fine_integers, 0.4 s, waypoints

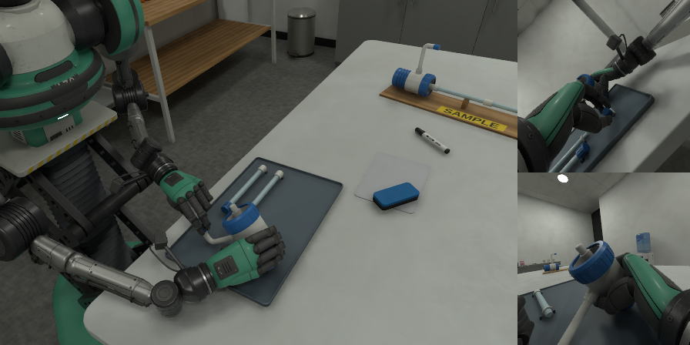R 563 32 57, 5 92 -39, 74 23 64, 41, tips 17 19 122, 20 78 123, 5 73 125, -12 79 122, -28 83 109. L 420 9 39, 60 -6 -80, -74 32 -59, 10, tips 15 -33 125, 24 -60 126, 6 -56 126, -10 -40 66, -21 -40 59. Base. Camera 858 -426 667, -42 66 -63, 86 51 -4
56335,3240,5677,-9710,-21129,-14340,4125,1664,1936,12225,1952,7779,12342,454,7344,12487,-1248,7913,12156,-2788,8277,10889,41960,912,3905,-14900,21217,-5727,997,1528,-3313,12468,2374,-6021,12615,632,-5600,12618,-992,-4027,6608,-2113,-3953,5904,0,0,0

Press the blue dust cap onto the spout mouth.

56250,3225,5551,-9715,-21087,-14427,2742,1675,6434,10525,2004,5033,11821,397,6237,12102,-1197,7276,12053,-2725,7966,10908,41632,944,4349,-14920,21208,-5700,0,1626,-4179,12169,2278,-5216,12366,633,-5193,12327,-992,-4027,6308,-2113,-3953,5704,-3,13,2
